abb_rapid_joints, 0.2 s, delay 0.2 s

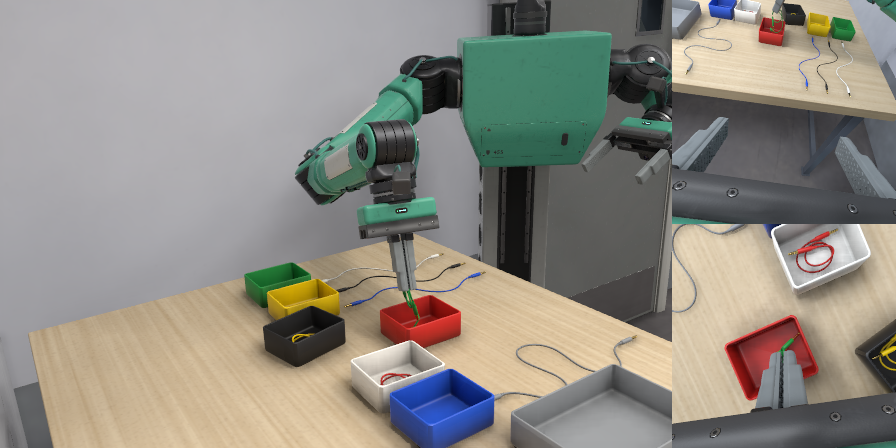R joints 63 34 -44 75 -123 92 6, 769 -293 89, 31 12 -94, 36 -93 0, 1. L joints 31 43 -28 144 -120 72 13, 445 93 171, 46 -71 -54, -84 -55 0, 110. Torso joints 546. Camera 1638 -281 467, -94 -12 -31, -11 99 -6
T_ROB_R: MoveAbsJ [63.2,33.5,-44.0,75.4,-123.1,91.5,5.6], vmax, fine, tool0;
T_ROB_R: g_MoveTo 1.4;
T_ROB_L: MoveAbsJ [31.3,42.9,-27.7,144.2,-120.2,72.2,13.4], vmax, fine, tool0;
T_ROB_L: g_MoveTo 110.0;
Set_torso [546.4];

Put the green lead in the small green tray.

T_ROB_R: MoveAbsJ [71.2,32.6,-42.2,76.1,-124.8,102.2,18.8], vmax, fine, tool0;
T_ROB_R: g_MoveTo 0.0;
T_ROB_L: MoveAbsJ [31.4,42.8,-27.7,144.3,-120.1,72.3,13.5], vmax, fine, tool0;
